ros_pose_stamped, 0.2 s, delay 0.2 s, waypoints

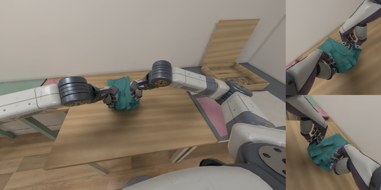R 472 -98 100, -5 15 -99, 93 36 1, 2, tips 17 42 122, 21 59 125, 4 59 125, -12 53 122, -28 55 109. L 470 16 101, -4 -15 -99, -95 32 -1, 0, tips 16 -42 122, 21 -58 125, 5 -57 124, -13 -53 122, -28 -56 109. Base. Head -18 46. Camera 127 -25 492, 66 -22 -72, -31 -95 0
right_pose: {position: {x: 0.4718, y: -0.0977, z: 0.1004}, orientation: {x: -0.564, y: -0.822, z: -0.048, w: 0.061}}
right_gripper: {position: 0.0020}
right_thumb: {thumb_x: 0.0166, thumb_y: 0.0419, thumb_z: 0.1222}
right_index: {index_x: 0.0210, index_y: 0.0589, index_z: 0.1251}
right_middle: {middle_x: 0.0036, middle_y: 0.0588, middle_z: 0.1249}
right_ring: {ring_x: -0.0121, ring_y: 0.0534, ring_z: 0.1221}
right_little: {little_x: -0.0277, little_y: 0.0552, little_z: 0.1094}
left_pose: {position: {x: 0.4704, y: 0.0155, z: 0.1014}, orientation: {x: 0.579, y: -0.812, z: 0.051, w: 0.060}}
left_gripper: {position: 0.0000}
left_thumb: {thumb_x: 0.0163, thumb_y: -0.0424, thumb_z: 0.1222}
left_index: {index_x: 0.0213, index_y: -0.0578, index_z: 0.1252}
left_middle: {middle_x: 0.0046, middle_y: -0.0568, middle_z: 0.1238}
left_ring: {ring_x: -0.0128, ring_y: -0.0533, ring_z: 0.1216}
left_little: {little_x: -0.0280, little_y: -0.0558, little_z: 0.1087}
base: {forward: 0.0000, left: 0.0000, turn_left: 0.000}
head: {pan: -0.315, tilt: 0.803}

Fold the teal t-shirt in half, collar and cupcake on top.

right_pose: {position: {x: 0.4875, y: -0.0977, z: 0.1154}, orientation: {x: -0.563, y: -0.823, z: -0.054, w: 0.049}}
right_gripper: {position: 0.0000}
right_thumb: {thumb_x: 0.0167, thumb_y: 0.0509, thumb_z: 0.1190}
right_index: {index_x: 0.0201, index_y: 0.0502, index_z: 0.1220}
right_middle: {middle_x: 0.0039, middle_y: 0.0544, middle_z: 0.1230}
right_ring: {ring_x: -0.0120, ring_y: 0.0541, ring_z: 0.1220}
right_little: {little_x: -0.0277, little_y: 0.0561, little_z: 0.1094}
left_pose: {position: {x: 0.4863, y: 0.0166, z: 0.1164}, orientation: {x: 0.579, y: -0.812, z: 0.058, w: 0.049}}
left_thumb: {thumb_x: 0.0171, thumb_y: -0.0514, thumb_z: 0.1188}
left_index: {index_x: 0.0208, index_y: -0.0497, index_z: 0.1222}
left_middle: {middle_x: 0.0047, middle_y: -0.0548, middle_z: 0.1229}
left_ring: {ring_x: -0.0128, ring_y: -0.0538, ring_z: 0.1216}
left_little: {little_x: -0.0280, little_y: -0.0562, little_z: 0.1087}
base: {forward: 0.0001, left: 0.0000, turn_left: 0.000}
head: {pan: -0.312, tilt: 0.803}
